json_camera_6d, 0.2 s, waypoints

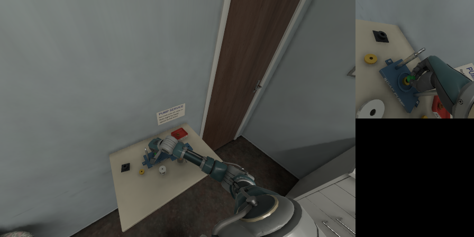R -139 213 756, -2 64 77, -81 -46 36, 6, tips 15 36 124, 21 59 126, 4 55 126, -12 51 122, -28 53 110. Base. Camera 1621, 0 -76 -65
{"arm": {"position": [-0.139, 0.213, 0.756], "rotation": [-0.585, 0.618, -0.526, -0.811, -0.462, 0.359], "gripper": 0.006, "thumb": [0.015, 0.036, 0.124], "index": [0.021, 0.059, 0.126], "middle": [0.004, 0.055, 0.126], "ring": [-0.012, 0.051, 0.122], "little": [-0.028, 0.053, 0.110]}, "base": [0.000, 0.000, 0.000]}

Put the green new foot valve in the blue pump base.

{"arm": {"position": [-0.138, 0.213, 0.756], "rotation": [-0.584, 0.621, -0.523, -0.812, -0.458, 0.363], "gripper": 0.000, "thumb": [0.016, 0.042, 0.123], "index": [0.021, 0.055, 0.124], "middle": [0.004, 0.053, 0.124], "ring": [-0.012, 0.052, 0.122], "little": [-0.027, 0.054, 0.110]}, "base": [0.000, 0.000, 0.000]}
